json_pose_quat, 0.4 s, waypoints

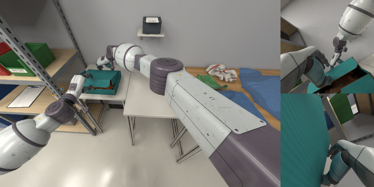R 970 289 59, 45 1 -89, 12 99 7, 76, tips 21 9 153, 30 106 155, 6 106 155. L 709 319 145, 80 -3 -60, -60 3 -80, 38, tips 21 -29 153, 30 -87 155, 5 -87 154. Base. Head 0 48. Camera 217 0 583, 67 0 -74, 0 -100 0
{"right": {"position": [0.970, 0.289, 0.059], "rotation": [0.229, 0.065, 0.971, 0.021], "gripper": 0.076, "thumb": [0.021, 0.009, 0.153], "index": [0.030, 0.106, 0.155], "middle": [0.006, 0.106, 0.155]}, "left": {"position": [0.709, 0.319, 0.145], "rotation": [0.313, -0.617, 0.647, -0.321], "gripper": 0.038, "thumb": [0.021, -0.029, 0.153], "index": [0.030, -0.087, 0.155], "middle": [0.005, -0.087, 0.154]}, "base": [0.000, 0.000, 0.000], "head": [0.000, 0.839]}

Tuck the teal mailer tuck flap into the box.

{"right": {"position": [0.970, 0.289, 0.057], "rotation": [0.237, 0.066, 0.969, 0.018], "thumb": [0.022, 0.009, 0.152], "index": [0.031, 0.106, 0.155], "middle": [0.006, 0.106, 0.154]}, "left": {"position": [0.719, 0.319, 0.140], "rotation": [0.313, -0.616, 0.647, -0.322], "middle": [0.006, -0.087, 0.154]}}
